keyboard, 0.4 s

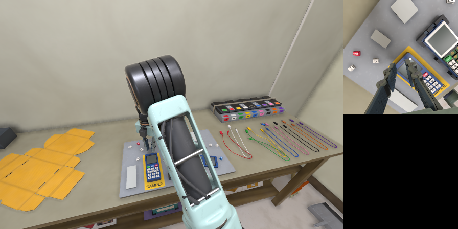R -121 580 507, 1 100 0, 95 -1 -33, 24. Base. Camera 659, 0 57 82, 100 0 0

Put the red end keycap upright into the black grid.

> a73 f21 w71 e18
